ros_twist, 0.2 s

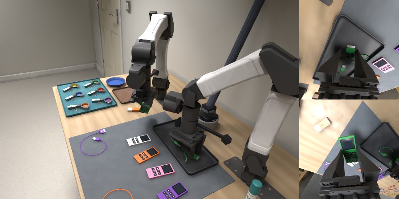R 231 -135 93, -3 0 -100, -74 67 2, 39. L 171 140 16, 0 -1 -100, 95 32 0, 42. Camera 581 539 561, -41 -76 -51, -89 46 2

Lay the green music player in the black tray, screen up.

right_twist: {linear: {x: 0.000, y: 0.000, z: 0.000}, angular: {x: 0.00, y: 0.00, z: 0.00}}
right_gripper: {position: 0.029}
left_twist: {linear: {x: 0.001, y: -0.004, z: 0.030}, angular: {x: 0.00, y: 0.00, z: 0.00}}
left_gripper: {position: 0.042}
